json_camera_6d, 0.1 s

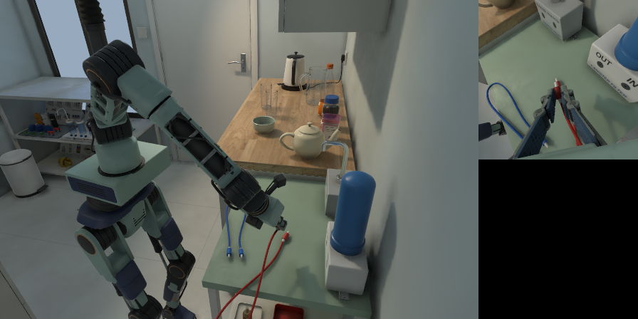R 114 185 874, 39 44 81, 79 28 -54, 14. Camera 716, -4 -86 -50
{"arm": {"position": [0.114, 0.185, 0.874], "rotation": [0.465, -0.853, 0.238, 0.793, 0.282, -0.541], "gripper": 0.014}}

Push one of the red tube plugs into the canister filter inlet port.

{"arm": {"position": [0.120, 0.197, 0.860], "rotation": [0.573, -0.801, 0.175, 0.681, 0.346, -0.645], "gripper": 0.000}}
